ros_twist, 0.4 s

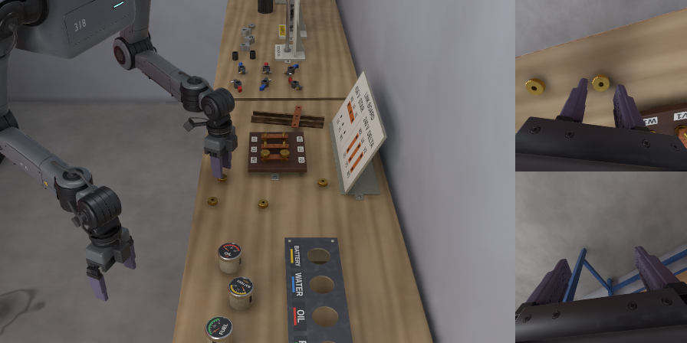R 250 -290 833, 0 0 -100, 0 100 0, 94. L 274 172 843, 0 0 -100, 1 100 0, 40. Base. Camera 927 -953 1775, -35 73 -59, 90 43 -1

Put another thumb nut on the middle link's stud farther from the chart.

right_twist: {linear: {x: 0.000, y: 0.000, z: 0.000}, angular: {x: 0.00, y: 0.00, z: 0.00}}
right_gripper: {position: 0.094}
left_twist: {linear: {x: 0.000, y: 0.000, z: -0.014}, angular: {x: 0.00, y: 0.00, z: 0.00}}
left_gripper: {position: 0.040}
cmd_vel: {linear: {x: 0.000, y: 0.000}, angular: {z: 0.000}}
